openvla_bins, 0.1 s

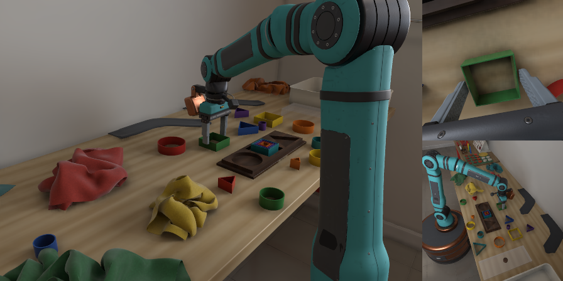R 12 -14 1128, -3 92 39, -63 29 -72, 80. Camera 462, 3 -92 -39

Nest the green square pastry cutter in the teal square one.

128 129 129 128 128 128 178
